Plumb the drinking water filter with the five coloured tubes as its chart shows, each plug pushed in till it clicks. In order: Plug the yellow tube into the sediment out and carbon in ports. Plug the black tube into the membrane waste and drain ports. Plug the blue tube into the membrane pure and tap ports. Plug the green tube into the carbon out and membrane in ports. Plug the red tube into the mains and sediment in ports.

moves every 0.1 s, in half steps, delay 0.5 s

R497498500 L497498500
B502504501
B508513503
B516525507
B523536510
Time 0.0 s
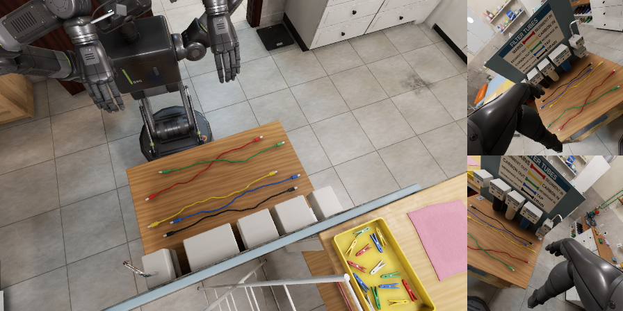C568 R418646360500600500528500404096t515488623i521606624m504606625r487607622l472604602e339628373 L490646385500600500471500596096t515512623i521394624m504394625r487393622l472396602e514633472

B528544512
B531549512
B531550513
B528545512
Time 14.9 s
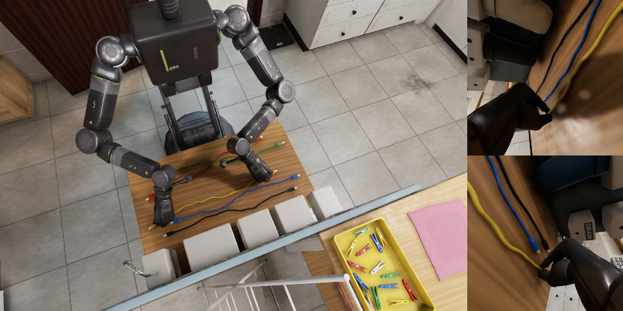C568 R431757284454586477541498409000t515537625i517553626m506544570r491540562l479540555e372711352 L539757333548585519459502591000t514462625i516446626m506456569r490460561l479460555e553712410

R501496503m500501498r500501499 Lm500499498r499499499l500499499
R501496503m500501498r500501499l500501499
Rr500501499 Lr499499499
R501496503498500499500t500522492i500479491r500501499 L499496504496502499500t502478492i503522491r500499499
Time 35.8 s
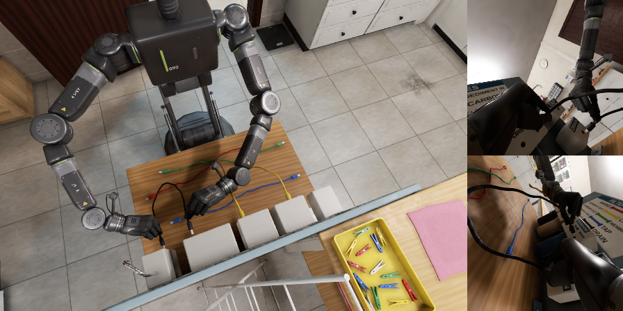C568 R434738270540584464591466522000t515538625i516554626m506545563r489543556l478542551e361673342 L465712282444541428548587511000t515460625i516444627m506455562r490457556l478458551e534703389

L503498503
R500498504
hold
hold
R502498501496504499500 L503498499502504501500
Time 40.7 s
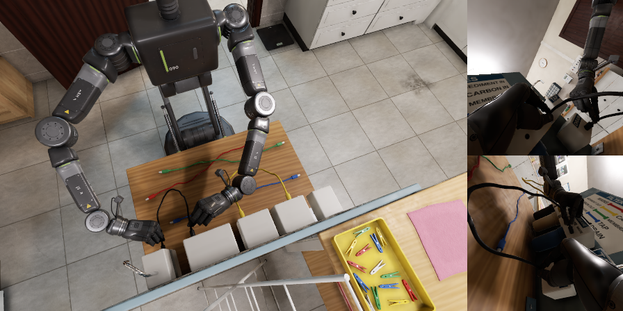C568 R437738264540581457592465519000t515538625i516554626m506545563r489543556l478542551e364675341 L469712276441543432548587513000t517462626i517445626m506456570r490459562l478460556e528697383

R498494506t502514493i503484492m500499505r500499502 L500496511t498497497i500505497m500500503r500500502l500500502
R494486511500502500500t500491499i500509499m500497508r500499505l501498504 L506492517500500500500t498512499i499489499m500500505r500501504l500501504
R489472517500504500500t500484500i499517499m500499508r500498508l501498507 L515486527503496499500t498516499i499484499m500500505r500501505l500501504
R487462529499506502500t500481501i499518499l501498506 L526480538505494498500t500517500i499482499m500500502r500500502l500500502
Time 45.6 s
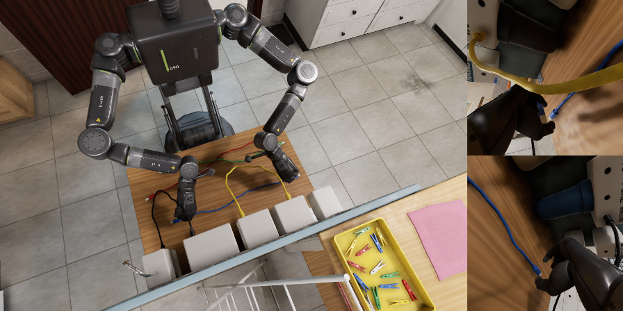C568 R453749290453586479536497407021t515522624i515572625m506543574r490540566l479539560e392682335 L563750333549586516465503594020t515478624i515428625m506456574r490460566l478461559e570691415

R502540484 L506540483t500496500i500505500
R502536490t500504500i500496500 L504534491t500496500i500505500
R501528498t500504500i500496500 L501526498t500496500i500505500
R499514502i500496500 L498514499i500505500
R499504502t500504500i500496500 L499504502t500496500i500506500
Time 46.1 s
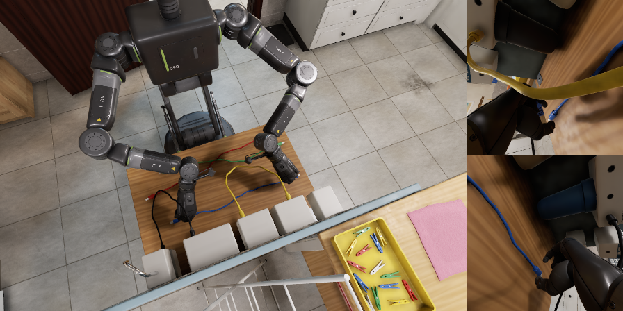C568 R453752289453586479536498407019t515524624i516571625m507543574r490540566l479539560e392683335 L564752331549586516465503593018t515476624i515430625m506456574r490460566l478461559e569691414

Rt501504500i500496500 Lt501496500i500506500
R498504499t501504500i500496500 Lt501496500i501506500
Rt501505500i500495500 Lt501495500i501507500
Rt501505500i500495500 Lt501495500i501507499
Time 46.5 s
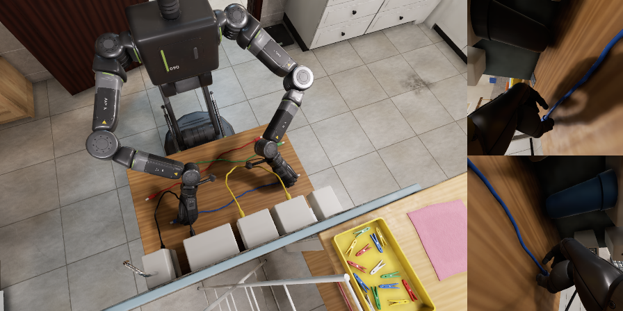C568 R454759287453586479536498407011t515529624i516566625m507543574r490540566l479539560e395687336 L565759329549585516465503594010t515472624i515436626m506456574r490460566l478461559e566695413

Rt502505500i501495500 Lt501495500i501507499
Rt502506500i501494500 Lt501495500
Rt501505500i501493500 Lt500495500i501507498
Rt501505500i501492499 Lt500494500i501507498
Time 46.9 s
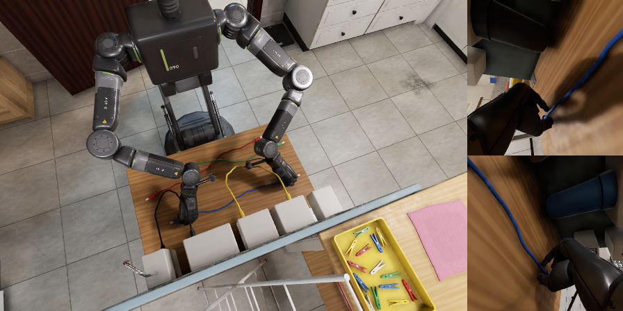C568 R454759287453586479536497407006t513531624i516562625m507544574r490540566l479539560e395688336 L565759329549585516465503594004t514468624i516441626m506456574r490460566l478461559e566695412

Rt501505500i502490498 Lt501493499
Rt501507499i502490497 Lt501496499i501505499
R497502503t501505499i501493498 L501502503t502485495i503517494m500500498r500500498l501500499
R503494508t502514495i503482494m500500499r500501499l500500499 L502492505t503474489i505527488m500500497r500500497l501500497
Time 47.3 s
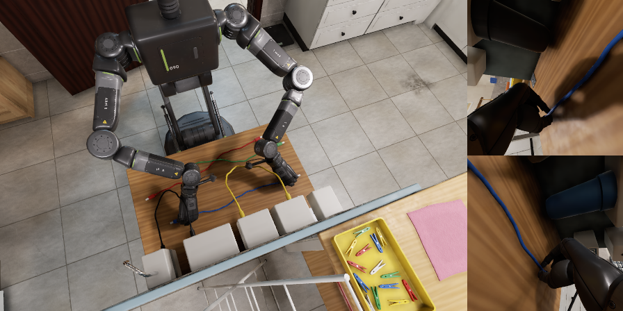C568 R454759287453586479536497407000t514537625i516559627m507544574r490540566l479539560e395688336 L565759329550585516465503594000t514464625i516445626m506456574r490460566l478461559e566695412

R512482513t503524490i505471488m500500497r500500497l500500497 L505480510t505467484i507534482m500500497
R523464519t504531484i507464482l501500497e513480494 L508462514t504470486i506531485m500500497r500500497l501500497
R528452523t503524489i505472488m500500497r500500497 L507454515t503479492i504522491m500500497r500500497
R526454523t502516494i503482493m500500497r500500497l501501498 L505456515t502483494i503518493m500500497l500500498
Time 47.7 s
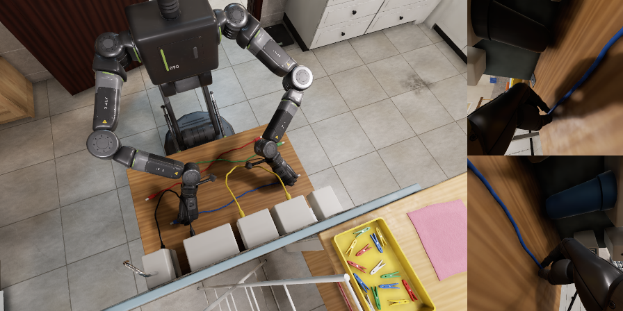C568 R454759287453586479536497407000t514540625i516557627m507544574r490540566l479539560e395688336 L565759329549585516465503594000t514463625i516445627m506456574r490460566l478461559e566695412

R519466518t502516494m500500497l501500498 L504466512m500500497r500500497l500500498e512478507
R509482510m500500497r500500497l500500498 L502480505m500500497l500500498e507484503
Rm500500497l500500498 Lm500500497r500499497l500499498
R499498502t500516494m500500497r500501497l500500498 Lm500500497l500499498
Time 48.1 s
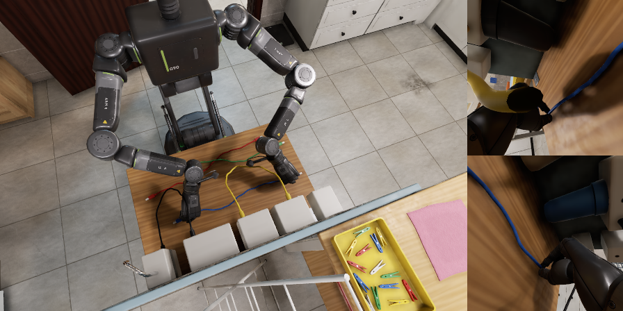C568 R457754290453586479536497407000t514541625i516554626m507544572r490540563l479539557e397686335 L566754331549585516465503594000t514462625i516446626m506456570r490460562l479461556e568694414

Rm500500497l500501498 Lm500500497r500499498
Rm500500497r500501498l500501498 Lm500499498r500499498l500499499
R499496508t500519493i500480492m500501498r500501498 L497496507t503480492i504522491
R503496527500498500500t501521492i501478491l500501499 L495494524499502502500t503478492i504523491r499499499l500499499
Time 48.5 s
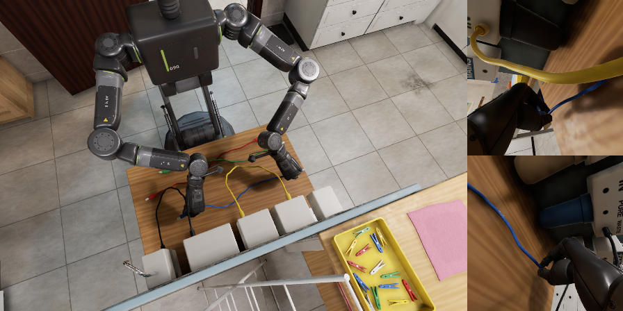C568 R461749293453586479536497407000t516540625i519553626m507544568r490540560l479540554e399683334 L567749333549586516465503594000t514462625i516445626m506456566r490460559l479460553e571690416

R509494550501496498500m500501499r500501499 L494492545497504501500r499498499
R515492578499494497500r500502499 L491492569495506502500i504523490
R520490600499492497500e515504501 L488490587495508502500t502477491
R521486613499490497500t504524490i505475489e519502501 L482484598494512504500t503474490i504526489
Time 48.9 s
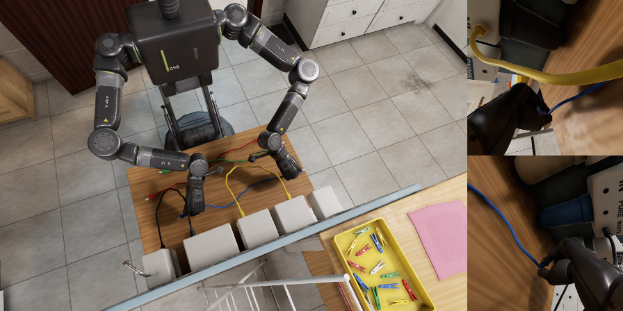C568 R461749293453586479536497407000t517540625i519553626m507544564r490541558l478541552e399683334 L567749333549585516465503594000t514462625i516445626m506456563r490459557l478459551e571690416

R517474613497486497500t504528487i506472486e515500501 L474474597492516505500t504471487i506530486
R502456597491474495500t505532484i507468483e494490498 L459456581486524510500t505467484i507534482
R487438574482464491500t505535482i507464480e471474493 L446440558484532515500t505463481i507537479
R471430542475462486500t506538479i508461477e445462492 L436428527483536517500t506460478i509540476
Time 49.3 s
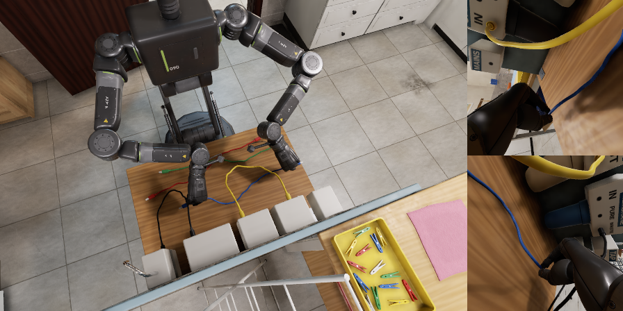C568 R463748305455586477539497408000t514540625i516553626m507545563r490542556l478541551e399684335 L565748343549587512468505595000t515462625i516446626m506455563r490457556l478458551e575689424

R464426516473462481500t507540477i509459474e424456497 L434420500481538516500t506458476i509542473
R460428498472460479500e398452504 L431420484480540514500
R459432484474460477500t507540477 L429424477478542513500
R458436469477458476500i508463475 L424428469474544512500t505462480i508539477m500500499
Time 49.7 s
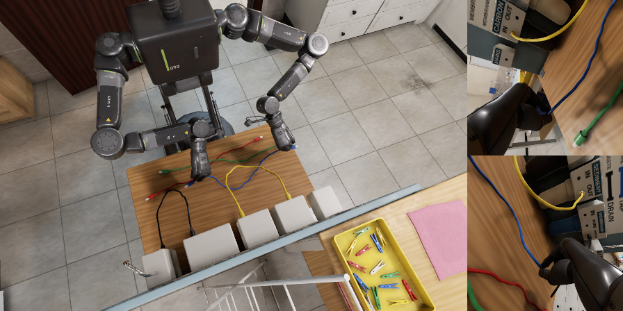C568 R466741326462586466553490416000t514541625i516553626m507545563r490543556l478541551e401683335 L559741361545590498482512598000t514462625i516446626m506455563r490457556l478458551e581684444

R455446460480456480500t507538479i508464477 L421438459473546513500t505466483i507536481
R451456456484456485500t507540477i508462475 L417450447473546513500t505462480i508539477
R448462452490458492500 L413462437473544515500t506459477i509542474e497514452
R452472447494460498500 L413478426472542517500t505461480i508540477e491526433
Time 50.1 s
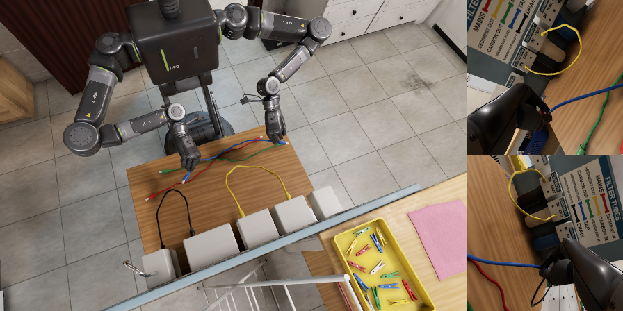C568 R460725328487580442571466438000t513542624i517550625m507545563r490543556l478541551e385675334 L544725360531592474508525597000t514461625i516445626m506455563r490457556l478458551e583677455

R456482442500462500500 L415490419476540519500t506459477i509542474
R460490438504464501500 L417502415478538517500t506458476i509543473
R463492435507466503500 L418502413477536517500
R465496433509468505500 L418506413477534517500
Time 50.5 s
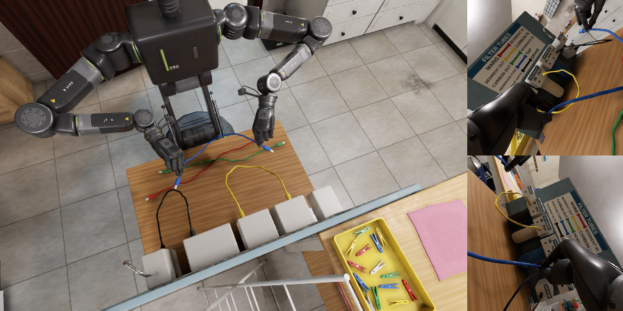C568 R452714320517571432581450468000t513542624i517550625m507545563r490543556l478541551e353667346 L526713350509586450535544582000t514461625i516446626m506455562r490457556l478458551e584676454

R466496431509468510500 L416506410475532516500
R466498431510470514500e525466473 L416506412473530513500
R467496434511474517500 L419506416472526513500
R474500445510480519500 L429504424472522513500
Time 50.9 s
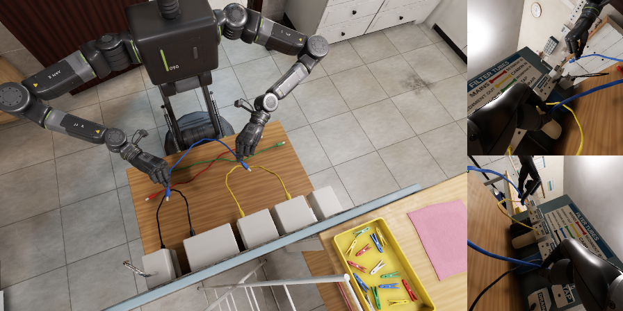C568 R443711308534572439587451491000t513542624i517551625m507545563r490543556l478541551e336664361 L507711332483575437549562561000t514461625i516445626m506455562r490457556l478458551e581683437

R484496453504484517500 L439504434477516510500
R489496455503486510500t506536481i507465479 L457502443482512508500
R494496453500488504500t505529486i505472485m500501499r499501499l500501499 L477500448490510505500
R500500449499490502500t504521492i504480491 L493498446492508503500t505462480i508539477
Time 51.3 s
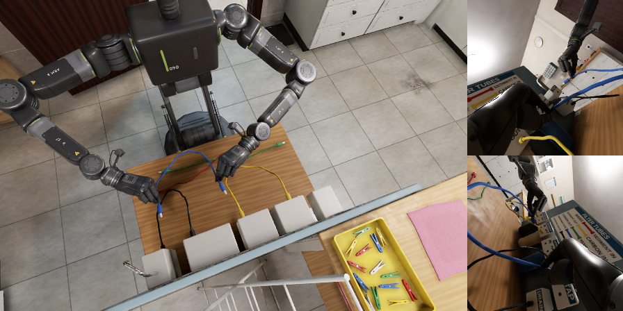C568 R436711293540578453590458507000t513542624i517551625m507545563r490543556l478541551e337658360 L488711313460560431554577535000t514461625i516445626m506455562r490457556l478458551e570695418

R507498447498492499500t503520492m500500499 L501498447t504470486i506532484m500499499r500499499
R513498456t504520492 L508498456497502501500t503476491i505526489l500499499
R512496468i504480491m500499501 L512496468t502478491i504524490
R508496486 Lm500500501
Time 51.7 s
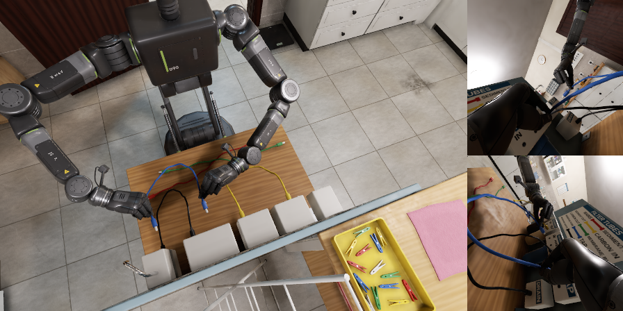C568 R432711282538584461593466517000t513542624i517551625m507545563r490543556l478542551e345654353 L476712298447546429551584517000t514461625i516445626m506455562r490457556l478458551e554704403

L503498499t503477491r500500501l501501501
hold
Rr500500501
hold
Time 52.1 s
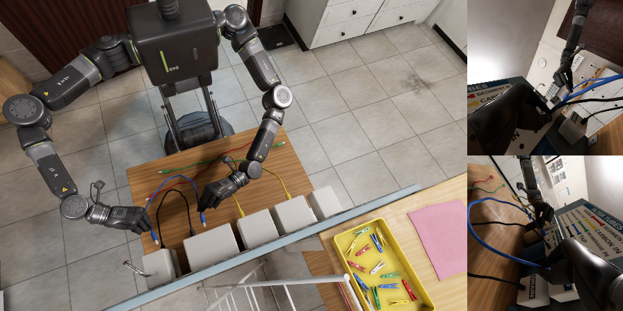C568 R433712271540583462592466521000t513542625i517551625m507545562r490544555l478542550e354656346 L476712287444544429551585513000t514462625i516445626m506454561r490456555l478458550e546701394

hold
hold
hold
R503496503 L502496505
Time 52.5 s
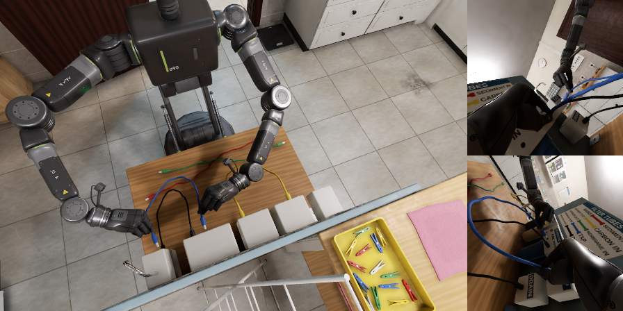C568 R434711270540583462592466521000t513542625i517551625m507545563r490544555l478542550e356657345 L477712286444544429551585513000t515462625i517446626m506454562r490456556l478458551e544700392

R505494504 L505496504
hold
hold
hold
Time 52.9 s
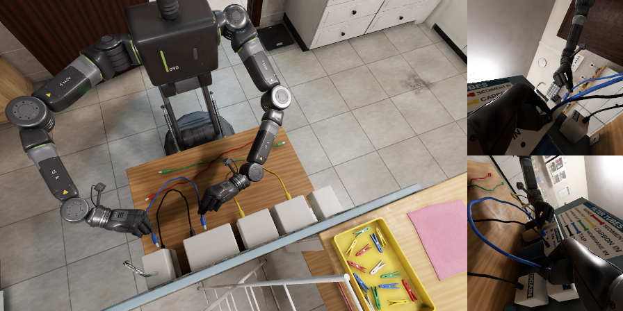C568 R434711270540583462592466521000t513542625i517551625m507545563r490544556l478542550e356657345 L477712286445544429551585513000t515462625i517446626m506454562r490456556l478458551e544700392

hold
hold
hold
hold
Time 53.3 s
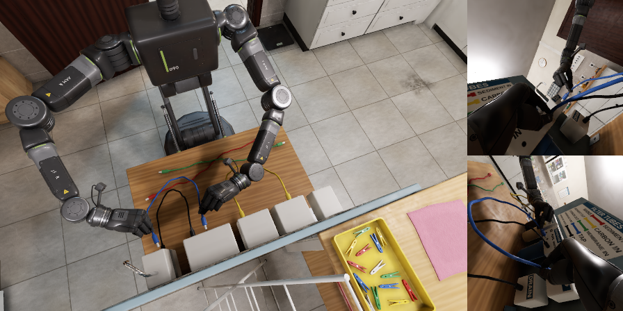C568 R434711270540583462592466521000t513542625i517551625m507545563r490544556l478542550e356656345 L477712286445544429551585513000t515462625i517446626m506454562r490456556l478458551e545700393

hold
hold
hold
hold
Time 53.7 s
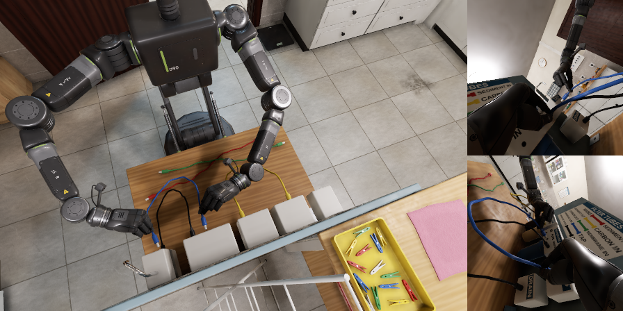C568 R434711270540583462592466521000t513542625i517551625m507545563r490544556l478542550e356656345 L477712286445544429551585513000t515462625i517446626m506454562r490456556l478458551e545700393

hold
hold
hold
hold
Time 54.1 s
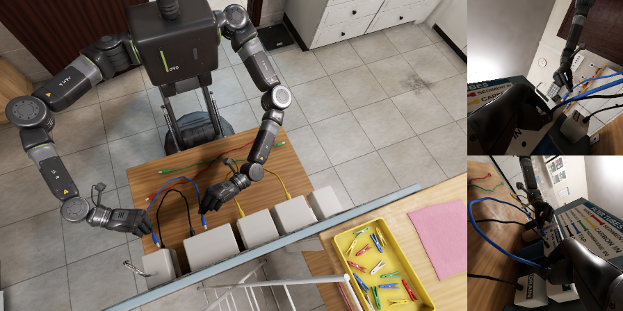C568 R434711270540583462592466521000t513542625i517551625m507545563r490544556l478542550e356656345 L477712286445544429551585513000t515462625i517446626m506454562r490456556l478458551e545700393

hold
hold
hold
R502498501504512501500 L502498501500498500500
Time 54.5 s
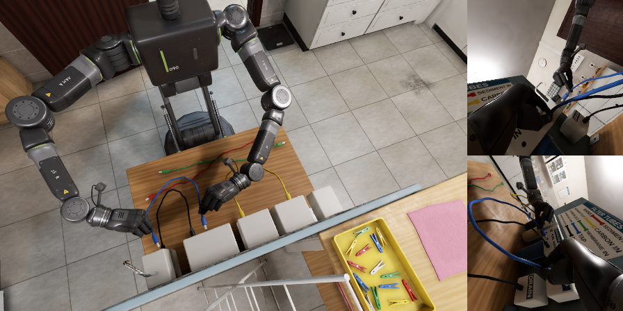C568 R434711270540583462592466521000t513542625i517551625m507545563r490544556l478542550e356656345 L477712286445544429551585513000t515462625i517446626m506454562r490456556l478458551e545700393

R503498497507522503500 L501498496500496500500
R504498495507524503500 L502496494498494499500
R504498495506518502500 L504496495
R504498495504510501500 L504498495500498500500
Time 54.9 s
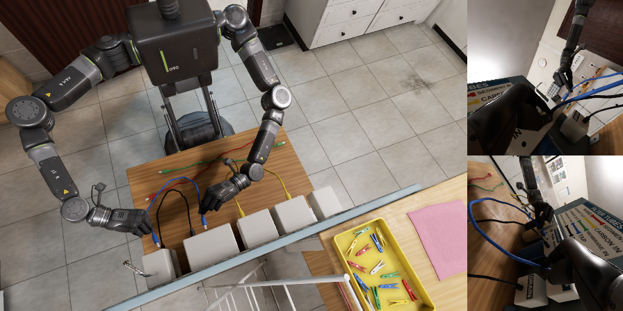C568 R434711270540583462592466521000t513542625i517551625m507545563r490544556l478542550e356656345 L477712286445544429551585513000t515462625i517446626m506454562r490456556l478458551e545700393

R504496495 L505498493
R504498495 L505498493
R504498495 L504498495
R505496493 L504498495
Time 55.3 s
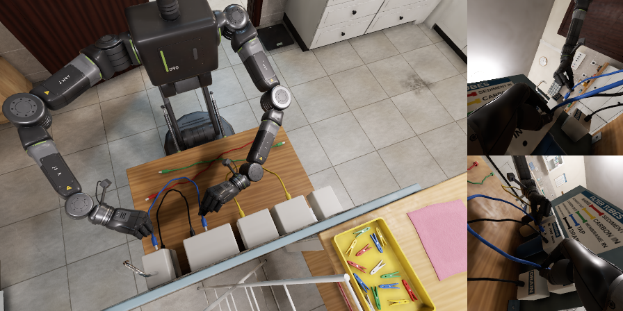C568 R434711269533586461594467507000t513542625i517551625m507545563r490544556l478542550e355654345 L477712285447543427551585514000t515462625i517446626m506454562r490456556l478458551e544700393

R505496493 L504496495
hold
Rt505524490i505476489 L505498498t503473489i505528488
Rt505528487i505473486l501499501 Lt503469486i505531484
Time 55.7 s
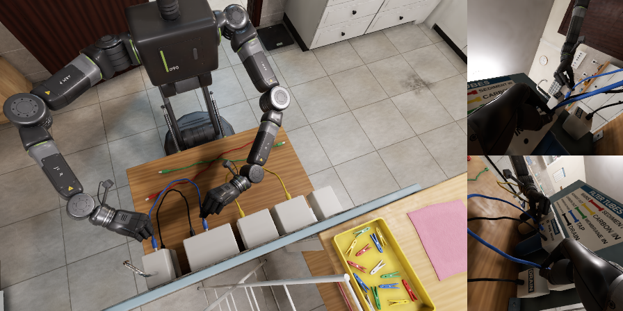C568 R435712267532586461594467503000t513542625i517551625m507545563r490544556l478542550e357653345 L478712283447544427551585514000t515462625i517446626m506454562r490456556l478458551e543700392

Rt506532484i507469483 Lt504466483i506535481
Rt506536481i507466479 Lt505462480i508538478
Rt507539478i508463476 Lt506459478i509541475
Rt507540476i508461474 Lt506458476i509543473
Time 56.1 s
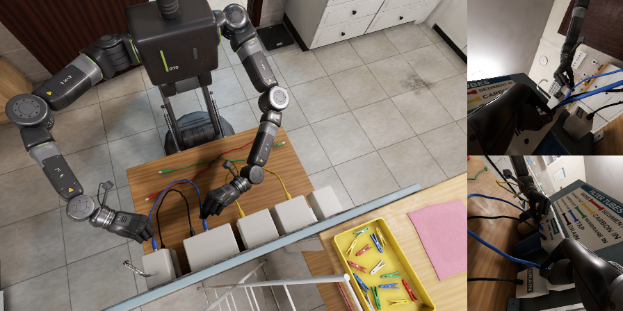C568 R435711266532586461594467504000t513542625i517551625m507545563r490544556l478542550e358654344 L478712282447544427551585514000t515462625i517446626m506454562r490456556l478458551e542699391

hold
hold
R505498493i508461474 L507500492
R508498486 L512502485
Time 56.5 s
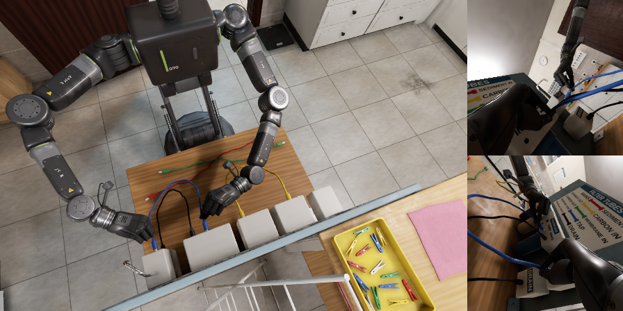C568 R435712266532586461594467504000t513542625i517551625m507545563r490544556l478542551e358654344 L478712282447544427551585514000t515461625i517446626m506454562r490456556l478458551e542699390

R510498478 L517504479
R510498474 L519504473
R510502474 L520504471
R509500469 L522504470t506460478i509542475
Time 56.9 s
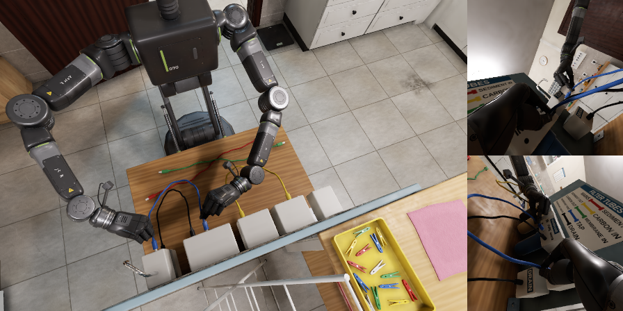C568 R435712266532586461594467504000t514542624i517551625m507545563r490544556l478542551e358654344 L479712282447544427551585514000t515461625i516445626m506454562r490456556l478458551e542699390

R512500468 L525506469t504464482i507537479m500501501r500501500
R512502468 L525508469t504469486i506533484r500501501l500500501
R512504475 L521508472t503474489i505528487m500501502
R507500477 Lt502479492i503523491m500501503r500501502l501501502
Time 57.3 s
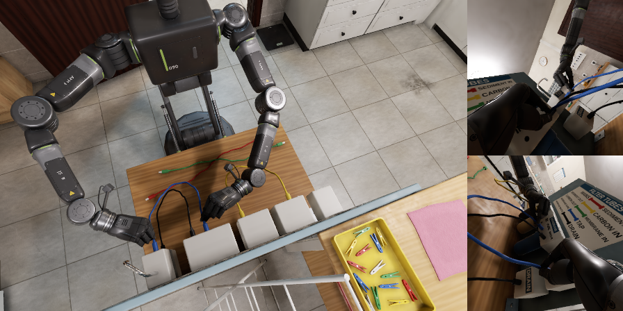C568 R436712264532587462594467504000t514542624i517550625m507545563r490544556l478542551e361655342 L479712280446543428551585513000t515461625i517446626m506454562r490456556l478458551e539698388

L519508477t501484495i502517494r500501502l501501502
R506500479 L519506479t500489497i501512496m500500503r500501503l501501503
R504500489 L513506488m500500503r500501503l500501503
R501498498 L509502499m500500503r500501503
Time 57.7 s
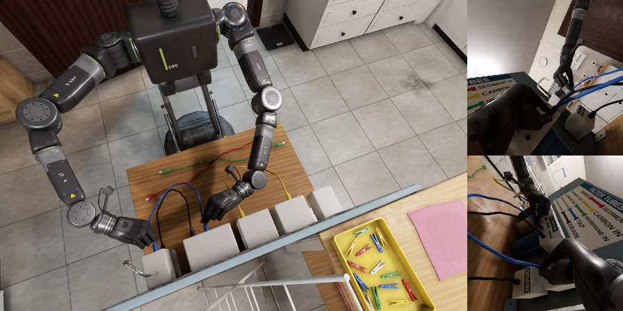C568 R437712263532587462594467504000t514542624i518550625m507545563r490544556l478542551e364656340 L480712279445543428550585513000t515462625i517446626m506455563r490457557l478458551e535697386

R500498506 L504500506t501486496i502513496
R500496511 L500498511t501485495i502514495
R501496509 L500498511t501484495i502515495
Rt507540477 L502498507t501483494i502517494
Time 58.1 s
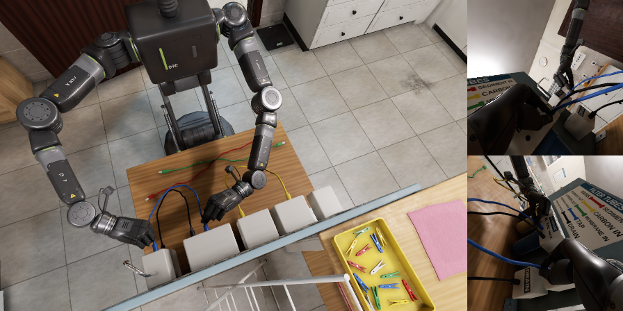C568 R437712263532587462594467504000t514542624i518550625m507545563r490544556l478542551e365656340 L480712279445543428551585513000t515463626i517447626m506456567r490459560l479460554e535697386

Lt501482494i503518493
Lt502481493i504519493r500500499
Lt502480493i504520492
R500496506t506533483i507468481m500500501r500499501l500500501 L502496507t502485494i503516494r500499500
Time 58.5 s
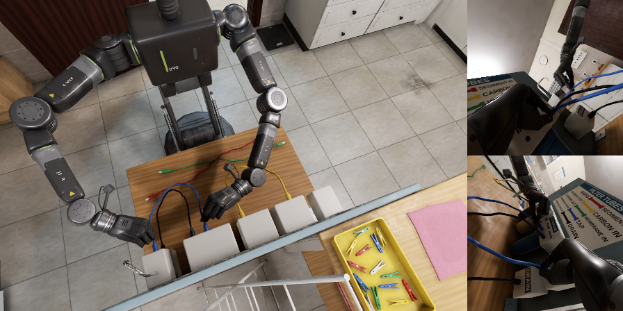C568 R436712264532586461594467504000t514542624i517551625m507545563r490544556l478542551e360655342 L479712280447544427551585514000t515462626i516445626m506456569r490459562l478460556e540698389

R500492506t503510494i501491494m500499506r500498504 L503496508t501499498i501501499m500500503r500500502l501500502
R496482511500502500500t502486500i499515500m500499509r500498505l501498505 L509490516500498500500t500513499i499487499m500500505l500500502
R491470518500504500500t502480500i498521500m500501507r500498507l500498504 L515482529503494499500t500516500i499484499r500500502
R489462530499508502500t503478500i499522500m500500502l500499503 L520478542505492498500t500515500i499484499r500500502l500500502
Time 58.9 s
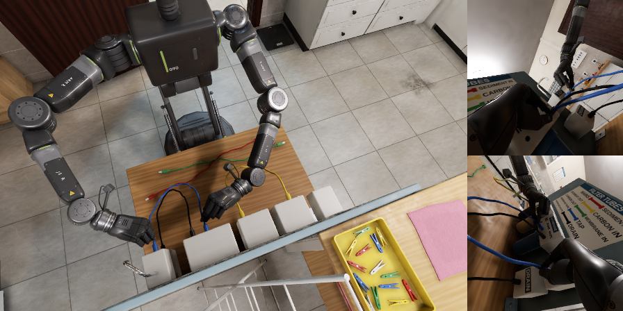C568 R436712264532586461594467504000t513542624i517551625m507545563r490544556l478542551e360654342 L479712280447544427551585514000t515462625i516445626m506456569r490459561l478460556e541699389

R488462536499510502500t500489500i499512500m500500502r500499503l500500502 L523478547505490498500t500507500i499493500r500500502
R491478541501512496500t500498500i500503500r500500502 L525484552508488495500
R494490545501514487500i500498500m500499503l501500502 L525490559514488492500r500501501
R493498564496520477500 L528492577521484491500l500501501
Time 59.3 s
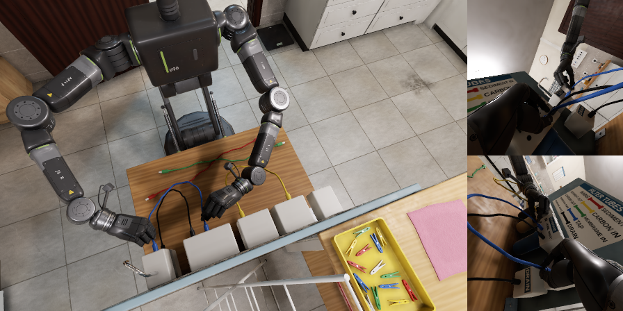C568 R435711265531587461594467503000t514536624i516558625m507544570r490541561l478540554e359654343 L481712281448544427551585515005t515468624i516440626m506456573r490459563l478460557e542699391

R493504587492528469500i500498500l500500502 L533490600525480490500
R495504603492538471500 L536488619528474487500t500499500
R497504608494544476500l500500501 L539488624533468487500
R503508604498550482500 L542494621533462487500
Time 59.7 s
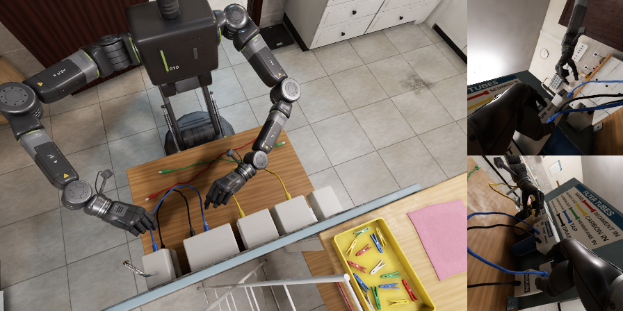C568 R433704273530586458594465495023t515521624i515574625m507544573r490540565l478540557e352648349 L485708292456550425552582524021t515478624i515428626m506456574r490459565l478460559e554699399

R504518596504552491500 L547502614534460485500
R507530578512550502500 L551514603532458484500
R510540557521544512500 L554526593531456482500
R518550548526538521500 L563540577531454482500
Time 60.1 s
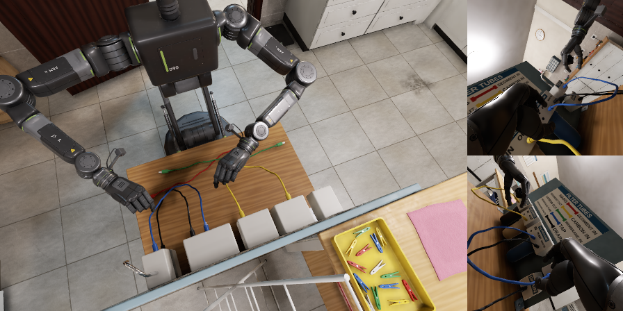C568 R432705290535577447582447477020t515522624i515571625m507543574r490541566l478540559e336655361 L493707313473567430552571548021t515478624i515428626m506456574r490460566l478461560e569692414

R525556546532534529500e581524417 L570552563530452484500e501498509
R527560553531532535500e599532414 L573564556527452485500e499508508
R522568566533532538500 L572568553525452484500e496516505
R515560574525532535500 L574566558525452484500e492520503
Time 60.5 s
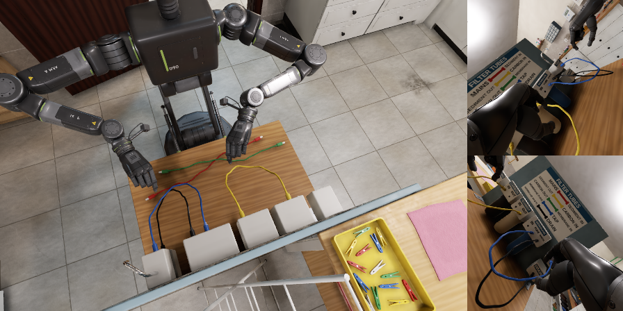C568 R432710308517579441565446447020t515522624i515571625m507543574r490541566l478540559e333658365 L504709337500583444539552576020t515477624i515428626m506456574r490460566l478461560e578684428

R502556578516534530500e629518442 L573564562525452484500e495520502
R496554573510534525500e621532456 L570564559523454483500e495520502
R495556564505534521500e610550469 L566564551523458483500
R502558546503532514500e592560484 L562566539522464487500
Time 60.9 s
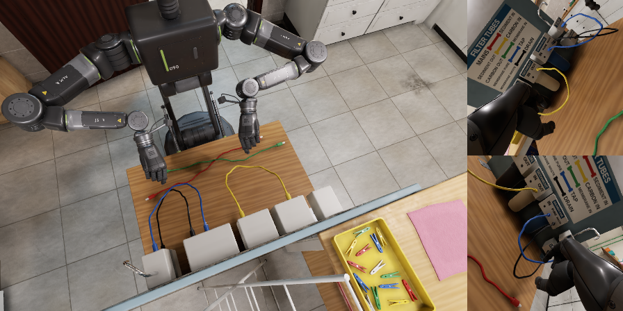C568 R435723320487590459558474423020t515522624i515571625m507543574r490541566l478540559e350659348 L520721352526590466514531594020t515477624i515428626m506456574r490460566l478461560e579684432

R508562531503530510500e578556493 L558564528519470490500
R509554516502524507500e565532497 L548554520515478493500
R508540507500514504500e546514498 L534538513510486495500
R506522502 L519520507505492498500
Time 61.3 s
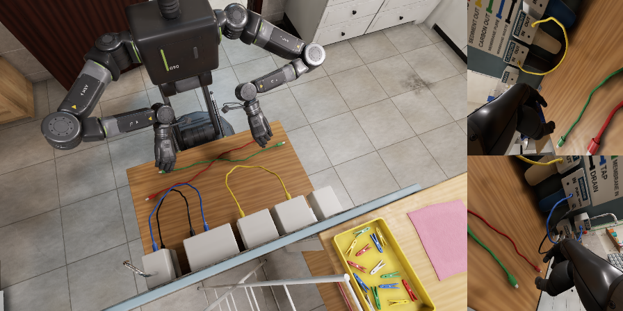C568 R434735336460589477540494409020t515522624i515571625m507543574r490541566l478540559e376663335 L536735365543590494483514598020t515477624i515428626m506456574r490460566l478461560e578688434

R499508502500502500500 L506508502
hold
hold
hold
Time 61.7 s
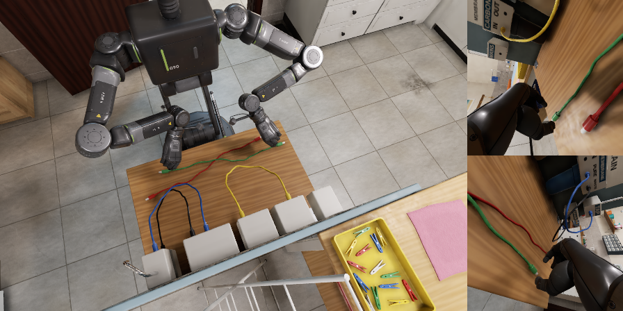C568 R435747343450586487522497403020t515522624i515571625m507543574r490541566l478540559e393674333 L548747372548586515465504594020t515477624i515428626m506456574r490460566l478461560e578691436

hold
hold
R496500499 L496498499
hold
